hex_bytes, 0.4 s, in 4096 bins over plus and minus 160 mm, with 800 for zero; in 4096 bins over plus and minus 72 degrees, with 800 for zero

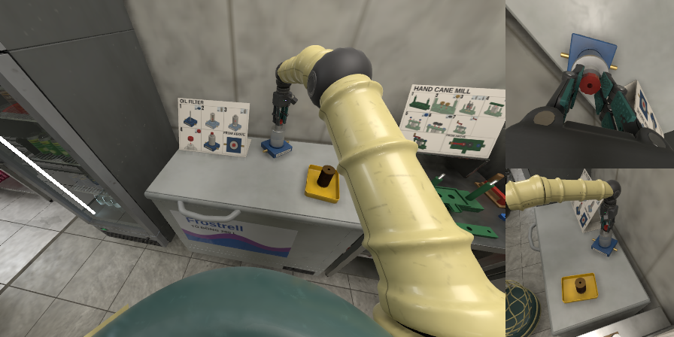R 145 455 835, 0 100 0, -88 0 -48, 30. Camera 657, 0 70 71, 100 0 0

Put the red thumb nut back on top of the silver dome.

8077FD8007F7804743958
